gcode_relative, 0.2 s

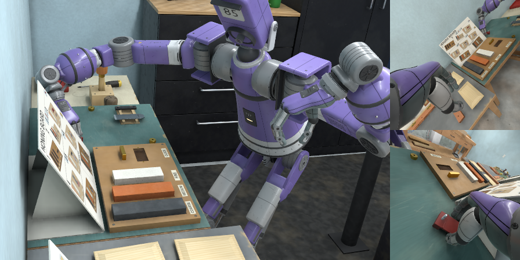R 505 -398 22, 0 0 -100, 1 100 0, 42, tips 15 18 125, 24 74 126, 6 76 125, -10 40 66. L 421 382 340, 0 0 -100, -65 76 0, 30, tips 15 -24 124, 21 -69 126, 4 -69 125, -12 -70 122. Base. Camera 1311 860 834, -67 -58 -45, -69 72 9

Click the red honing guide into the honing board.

T1 G91 G1 X0.0 Y0.0 Z0.0 A0.0 B0.0 C0.0 S17.6
T1 M100 (thumb) 0.0 -0.8 0.1
T1 M100 (index) 0.0 -3.9 -0.5
T1 M100 (middle) 0.0 -4.1 0.0
T2 G91 G1 X0.0 Y0.0 Z0.0 A0.0 B0.0 C0.0 S30.2
